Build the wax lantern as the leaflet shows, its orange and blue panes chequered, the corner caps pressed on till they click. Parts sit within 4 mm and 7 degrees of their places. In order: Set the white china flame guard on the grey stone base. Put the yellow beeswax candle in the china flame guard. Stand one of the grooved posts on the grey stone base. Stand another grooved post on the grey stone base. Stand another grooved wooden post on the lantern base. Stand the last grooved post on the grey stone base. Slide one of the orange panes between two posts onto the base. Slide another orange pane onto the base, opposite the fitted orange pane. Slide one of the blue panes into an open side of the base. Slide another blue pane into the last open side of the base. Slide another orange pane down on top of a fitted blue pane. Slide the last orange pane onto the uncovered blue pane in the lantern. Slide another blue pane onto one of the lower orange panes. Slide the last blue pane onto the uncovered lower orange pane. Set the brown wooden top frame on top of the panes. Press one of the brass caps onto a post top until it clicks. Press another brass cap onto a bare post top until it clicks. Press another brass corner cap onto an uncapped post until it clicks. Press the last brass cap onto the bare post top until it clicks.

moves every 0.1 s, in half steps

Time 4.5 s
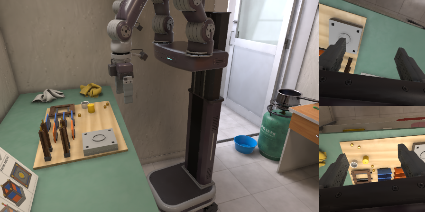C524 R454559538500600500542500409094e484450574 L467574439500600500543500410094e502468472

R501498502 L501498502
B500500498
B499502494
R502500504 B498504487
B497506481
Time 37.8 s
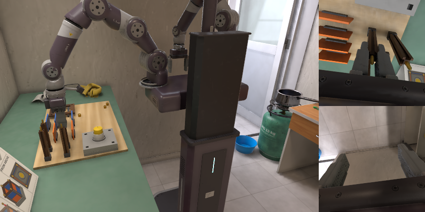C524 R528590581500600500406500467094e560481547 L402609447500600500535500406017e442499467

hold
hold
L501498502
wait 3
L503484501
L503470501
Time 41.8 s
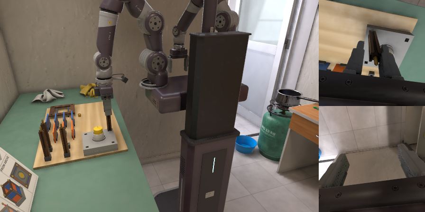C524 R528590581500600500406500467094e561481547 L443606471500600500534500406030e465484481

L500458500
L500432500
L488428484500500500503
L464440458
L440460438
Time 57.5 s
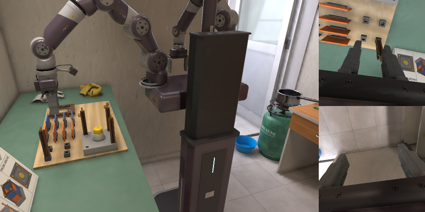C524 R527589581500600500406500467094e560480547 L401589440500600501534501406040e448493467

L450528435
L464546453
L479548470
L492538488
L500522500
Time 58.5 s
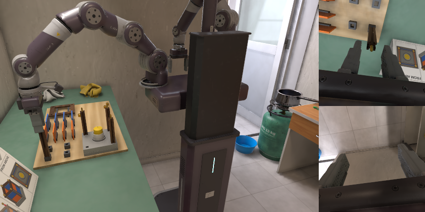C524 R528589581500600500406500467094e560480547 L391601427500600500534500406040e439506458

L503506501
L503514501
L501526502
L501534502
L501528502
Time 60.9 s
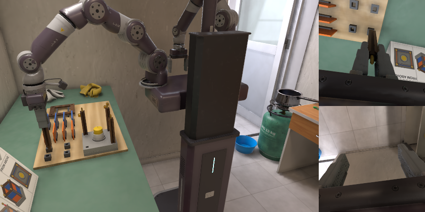C524 R527589581500600500406500467094e560480547 L396597428500600500534500406017e442502460

L582468522
L590482525
L593494526
L590502525
L579514521
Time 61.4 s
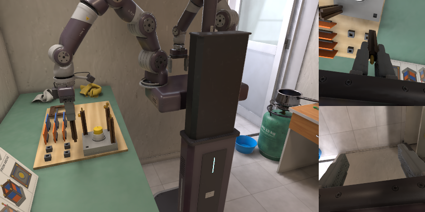C524 R528589581500600500406500467094e560480547 L419594435499600500534500406017e457489465

L564524517
L539526512
L518522505
L507512501
hold
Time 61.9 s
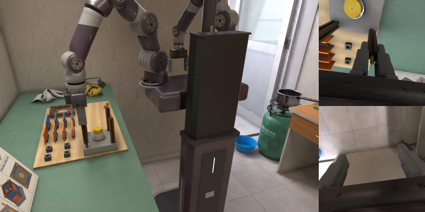C524 R527589581500600500406500467094e560480547 L427600437500600500534500406017e460489465

hold
hold
L501504502
L501512502
L503518501
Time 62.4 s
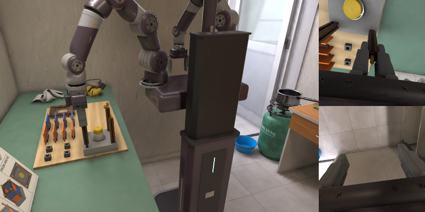C524 R528589581500600500406500467094e560480547 L427601437500600500534500406017e459489464

L503520501
L503518501
L503514501
hold
L501500502
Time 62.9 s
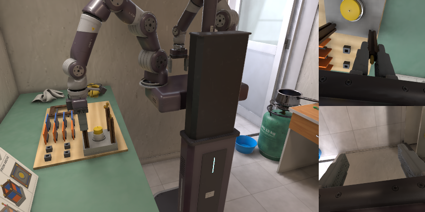C524 R528589581500600500406500467094e560480547 L427606437500600500534500406017e457492463

hold
hold
L503500501501500502513
hold
hold
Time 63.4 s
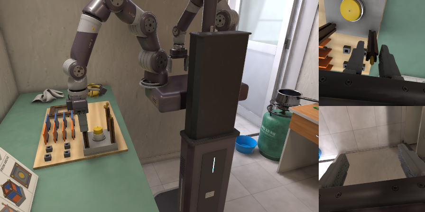C524 R528590581500600500406500467094e560480547 L427606437500600500535500406030e457492463

L501498502
L501496502
L503486501
L503472501
L503450501
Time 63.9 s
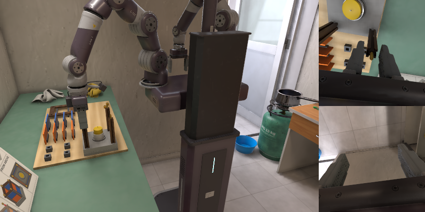C524 R528589581500600500406500467094e560480547 L427602437500600500535500406030e458490464

L499434503500498500500
L491438513500484500500
L483452524500470500497
L481472529500466500500
L477488531500466500500
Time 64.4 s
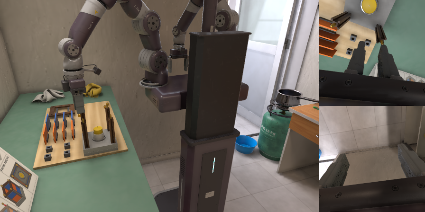C524 R528590581500600500406500467094e560480547 L423589443500600499554500416027e463484471

L475496535502464499500
L475500539502464499497
L472502543500464500500
L468504547501466502500
L465506551501466502500
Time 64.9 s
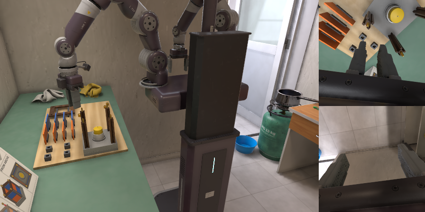C524 R528589581500600500406500467094e560480547 L414590454500600500579500439024e459485475

L467508550501464502500
L467510550501464502500
L468510549501464502496
L470514544501464502500
L472518538501466502500
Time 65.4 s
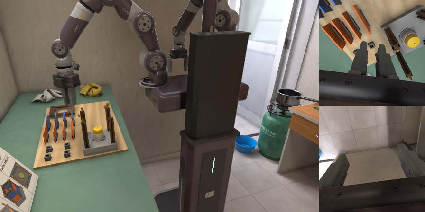C524 R528590581500600500406500467094e560480547 L404594467500600500595500470020e452487480

L477524534500464500500
L481530529500464500500
L486536525501466502500
L487540520501466502500
L492544515501464502500
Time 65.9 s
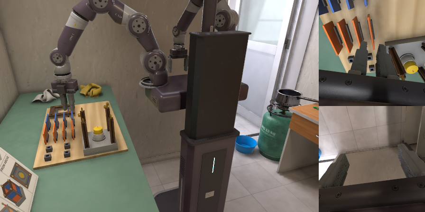C524 R528590581500600500406500467094e560480547 L399604474501600500600500504020e444493483

L495548509501464502500
L500554504501466502500
L501556502501468502500
L502544499500474500500
L502528499498482501500
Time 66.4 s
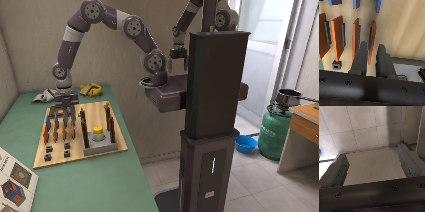C524 R527590581500600500406500467094e560480547 L398618475501600500595499532020e436502482

L503512501499490503500
hold
L504498498
hold
hold
hold
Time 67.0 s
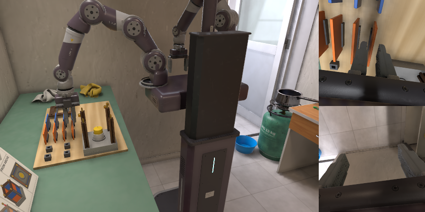C524 R528590581500600500406500467094e560480547 L398619475499600500594501535020e435503482

L503512501
L504524500
L504530498
L502526499500500500500
L502516499
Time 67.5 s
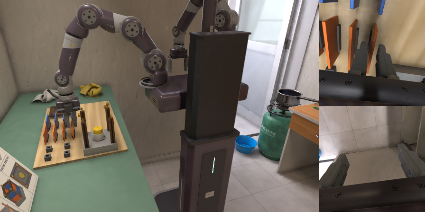C524 R527590581500600500406500467094e560480547 L399625475500600500594500535020e432508481

hold
hold
L503496501500500500480
hold
hold
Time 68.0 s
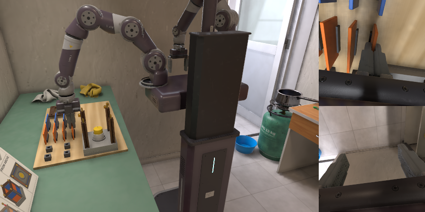C524 R528590581500600500406500467094e560480547 L399626475500600500594500535004e432508481

hold
hold
hold
L502486499
L502470499
L502446499
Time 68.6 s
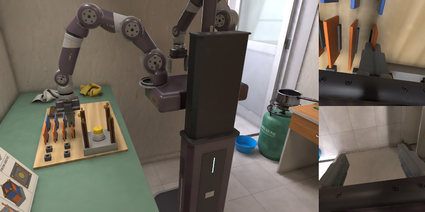C524 R527590581500600500406500467094e560480547 L399623475500600500594500535004e433506481

L503424501
L503408501502500499500
L502400499
L504398498503500501500
L512398496
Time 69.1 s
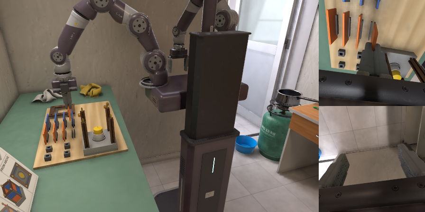C524 R528590581500600500406500467094e560480547 L399602475499600501594501535004e446491483

L531404491504500498500
L552418483504500498500
L573440477
L591462471502500499500
L596476468
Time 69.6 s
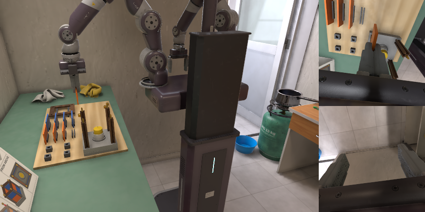C524 R528590581500600500406500467094e560480547 L414580470498600503594501535004e467479484

L598484467502500499500
L598490467
Re500502500 L599494469501500497500e555482508
L590506474501502497500e539488507
L575520476502502499500e524496504
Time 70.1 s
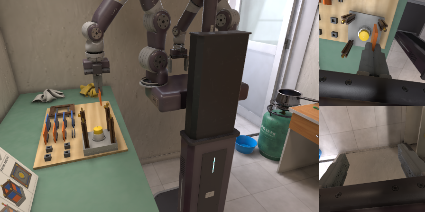C524 R528590581500600500406500467094e560481547 L440578462497600505594501534004e484474487

L548526485e504502496
L522524494
L508514498
hold
hold
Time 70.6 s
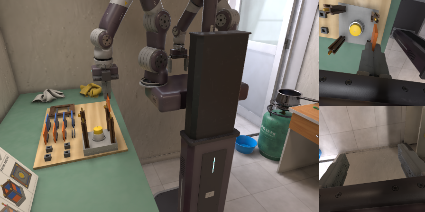C524 R528590581500600500406500467094e560480547 L447583460498600506594500534004e484475486

hold
L500506500
L500514500
L501520502
L501522502
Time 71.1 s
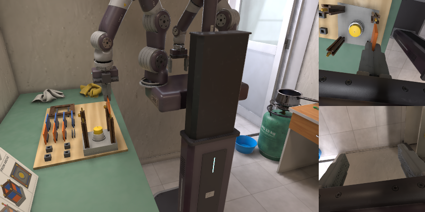C524 R528590581500600500406500467094e560480547 L446585460498600506594500534004e482476484

L501520502
L501516502500500500500
L503508501
L502502499
L504500498
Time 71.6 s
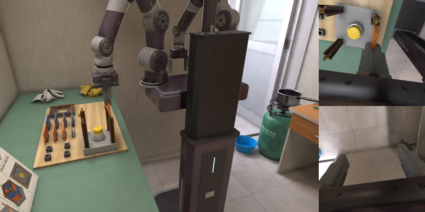C524 R528590581500600500406500467094e560480547 L446590460498600506594500534004e479477482

L503502496
L502504499494500496500
L502506504487500495500
L500504504
hold
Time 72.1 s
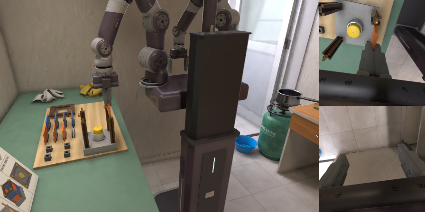C524 R528590581500600500406500467094e560480547 L446592460500600500594500534004e478477482

hold
hold
L501508502
L502520504
L502540504
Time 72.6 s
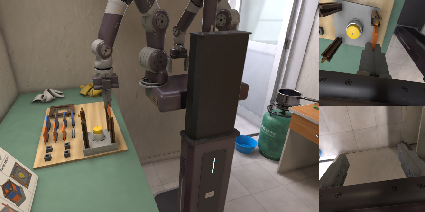C524 R528590581500600500406500467094e560480547 L446594460500600500594500534004e476478481

L501558502
L502568499
Re500502500 L502570499e437540458
L503566501
L503558501
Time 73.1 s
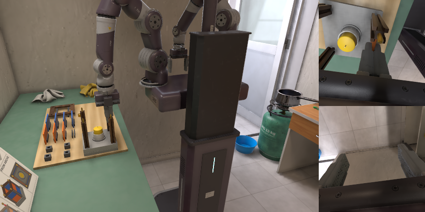C524 R528589581500600500406500467094e560481547 L446612460500600500594499534004e461488470

L503540501
L503522501
L503508501
hold
hold
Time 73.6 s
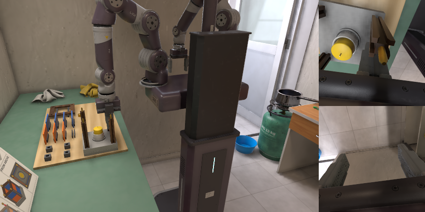C524 R528590581500600500406500467094e560481547 L446618460500600500594500534004e456493467

L501502502
L501502502500500500513
hold
hold
hold
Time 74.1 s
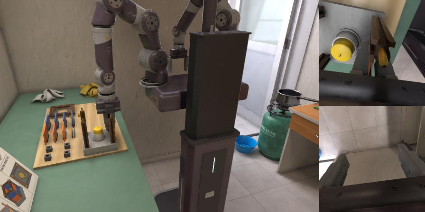C524 R528590581500600500406500467094e560481547 L446619460500600500594500534017e456493467

L503496501
L503486501
L499472498
L487454491
L469444482
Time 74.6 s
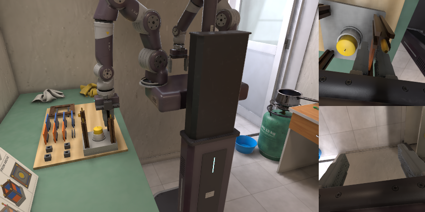C524 R528590581500600500406500467094e560481547 L445613459500600500594500534017e460489470

L444458467
L420480455
L410498453
L405506457500498500500
L404508478
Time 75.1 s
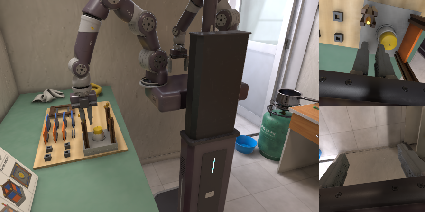C524 R528590581500600500406500467094e560481547 L426608449500600500594500534017e453491467

L406508504
L412508534
L420508559499500503503
L431508572
L439512579
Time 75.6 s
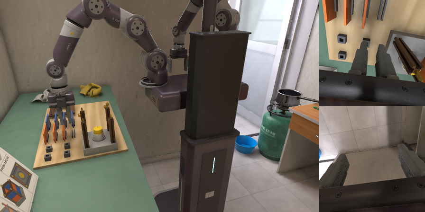C524 R528590581500600500406500467094e560481547 L400611458501600500594499535020e440499473

L447524573
L458534561
L474534537
L490528516
L500514504
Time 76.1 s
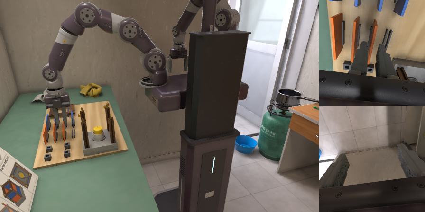C524 R527590581500600500406500467094e560481547 L390618471501600500594500535020e431506480

L503502501
hold
hold
L502512499
L502524499
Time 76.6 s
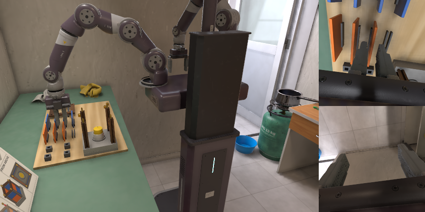C524 R528590581500600500406500467094e560481547 L390620471500600500594500535020e430508480

L502530499
L503526501
L504516500
hold
hold
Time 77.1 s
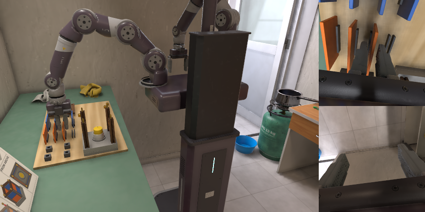C524 R528590581500600500406500467094e560481547 L390626471500600500594500535020e428512479

L502496499500500500480
hold
hold
hold
hold
hold
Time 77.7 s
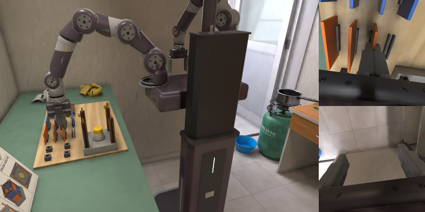C524 R528590581500600500406500467094e560481547 L390626471500600500594500535004e428512479

L503488501
L504474500
L511454495
L521438488
L534428479502500499500
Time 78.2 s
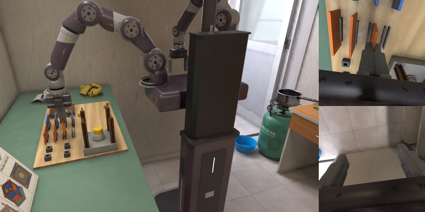C524 R527590581500600500406500467094e560481547 L393615469499600500594501535004e433504479

L546426471504500500500
L552426465
L556428464
L556428464502500499500
L556428464
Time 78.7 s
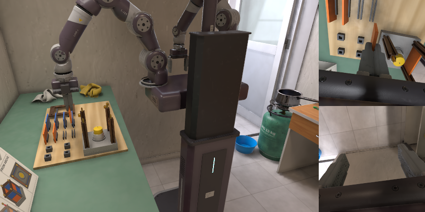C524 R528590581500600500406500467094e560481547 L407595460498600503594501535004e450489476

L556428464502500499500
L556432464
L556444464502500499500
L551462468
L535490481502500499500
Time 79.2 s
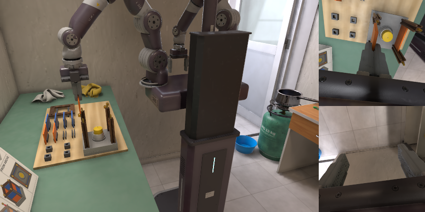C524 R528590581500600500406500467094e560481547 L421581451497600504594501535004e466480477

L516510492
L505512497
hold
hold
hold
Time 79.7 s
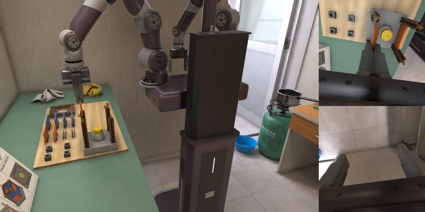C524 R528590581500600500406500467094e560481547 L422583451498600505594500535004e466480476

L503504501
L503512501
L503518501500498500500
L503522501
L501518502
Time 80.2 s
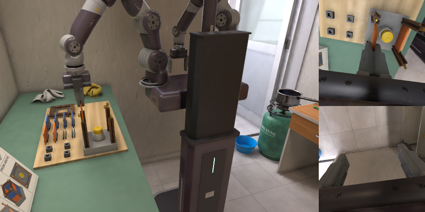C524 R527590581500600500406500467094e560481547 L422588451498600505593500536004e464482474

L503514501
L503508501
L503502501
L504500498
L503500496
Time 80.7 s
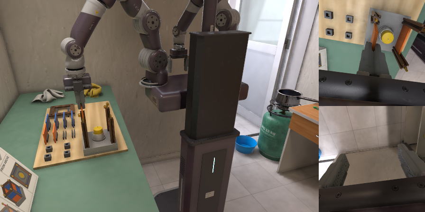C524 R528590581500600500406500467094e560481547 L422590450498600505593500536004e463483474

L502504499495500498500
L501506502489500496500
hold
hold
L503498501
hold
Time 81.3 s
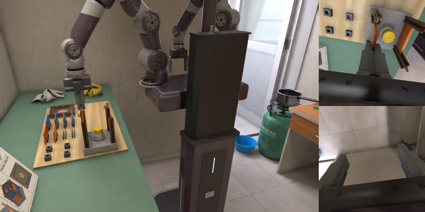C524 R528590581500600500406500467094e560481547 L422591451500600500593500536004e462483474

L501500502
L501508502
L502520504
L502538504
L503556501
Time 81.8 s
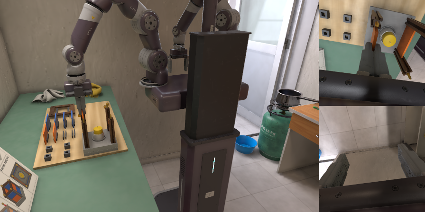C524 R528590581500600500406500467094e560481547 L422598451500600500593500536004e459485473

L502566499
L503572501
L503566501
L503556501
L503538501
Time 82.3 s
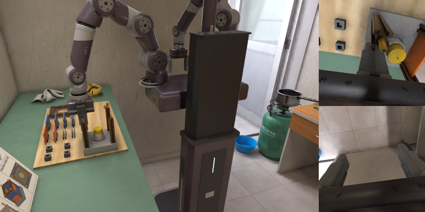C524 R528590581500600500406500467094e560481547 L422615451500600500593500536004e449496467

L503522501
L503510501
hold
hold
hold
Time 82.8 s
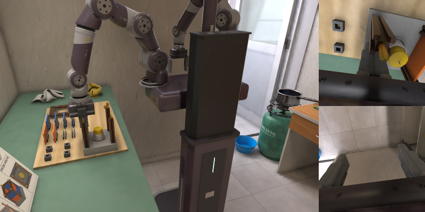C524 R528590581500600500406500467094e560481547 L422618451500600500593500535004e447498466

L503500501500500500513
hold
hold
hold
L503492501
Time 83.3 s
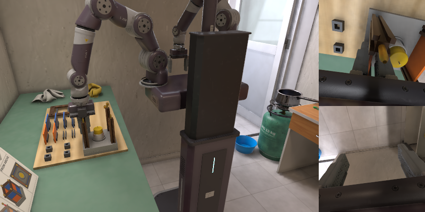C524 R528590581500600500406500467094e560481547 L422618451500600500594500535017e447498466

L503482501
L500462500
L500438500
L503418501
L503406501
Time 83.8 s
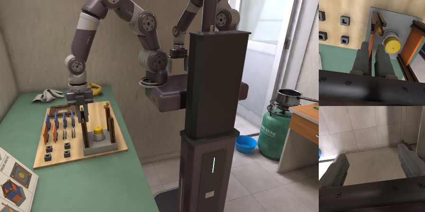C524 R528590581500600500406500467094e560481547 L422603451499600500594501535017e454490470

L495406509
L485410523
L471438545
L459482567
L453516577
